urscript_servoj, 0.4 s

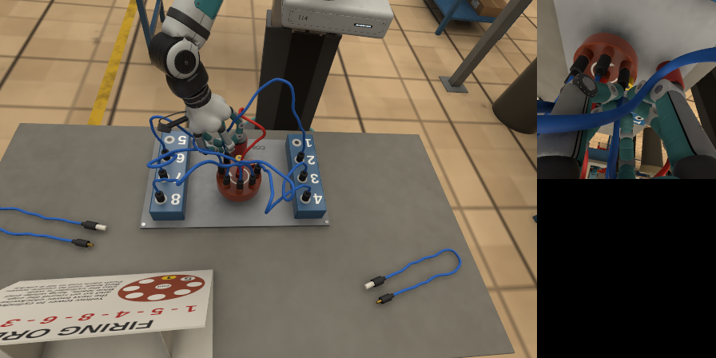R joints 33 46 87 20 60 168, 570 -243 957, 1 35 -94, -84 51 18, 23, tips 0 -20 144, 14 -4 143, 8 12 143, -14 20 143, -15 -5 144. Torso joints 755. Base. Camera 1037 -193 1537, -54 9 -84, -2 99 12
servoj([0.5782, 0.8015, 1.5151, 0.3502, 1.0449, 2.9258])
rq_move(218)
set_thumb([0.000, -0.020, 0.144])
set_index([0.014, -0.004, 0.143])
set_middle([0.008, 0.012, 0.143])
set_ring([-0.014, 0.020, 0.143])
set_little([-0.015, -0.005, 0.144])
set_torso([0.755])
set_base([0.000, 0.000, 0.0000])

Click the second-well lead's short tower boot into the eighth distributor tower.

servoj([0.6330, 0.7061, 1.5922, 0.3768, 1.0484, 2.8581])
rq_move(255)
set_thumb([0.000, -0.007, 0.138])
set_index([-0.003, 0.000, 0.134])
set_middle([-0.001, -0.001, 0.135])
set_ring([-0.003, 0.005, 0.136])
set_little([0.002, 0.001, 0.134])
set_base([0.000, 0.000, 0.0007])
